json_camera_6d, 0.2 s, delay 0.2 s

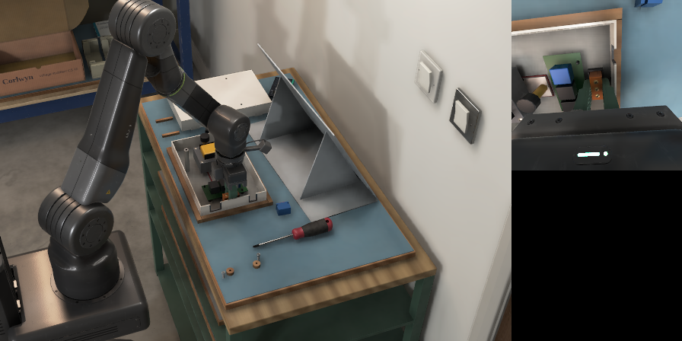R -62 63 1923, -1 75 66, 33 63 -70, 16. Base. Camera 1370, 1 -75 -66
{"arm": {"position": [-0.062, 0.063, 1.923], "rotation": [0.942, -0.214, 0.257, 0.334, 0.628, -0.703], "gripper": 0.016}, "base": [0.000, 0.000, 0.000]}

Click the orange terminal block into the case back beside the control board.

{"arm": {"position": [-0.062, 0.063, 1.922], "rotation": [0.942, -0.215, 0.256, 0.334, 0.627, -0.704], "gripper": 0.031}, "base": [0.000, 0.000, 0.000]}
